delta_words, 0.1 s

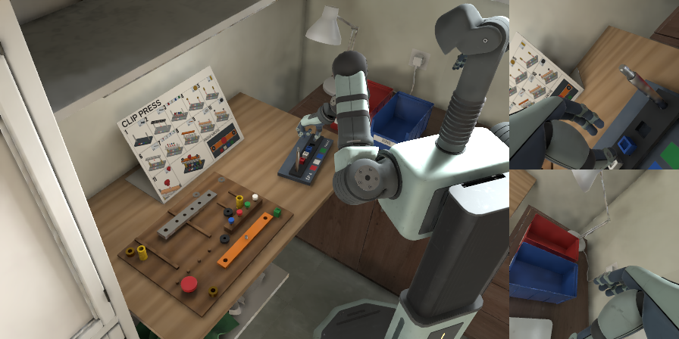R 672 774 1261, 0 100 0, -30 0 95, 81, tips 13 -10 103, 18 89 104, 3 90 105, -11 90 102. L 187 998 1223, -1 100 -3, 88 0 -47, 27, tips 13 -19 105, 20 -59 106, 5 -59 105, -8 -33 56. Base. Camera 1091, 0 69 73, 100 0 0

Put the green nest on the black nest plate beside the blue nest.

R right 0 tipaway 0 L left 1 up 55 near 2 cw 1 open 1t500500500i500500500m500501500r500500500 B500500500
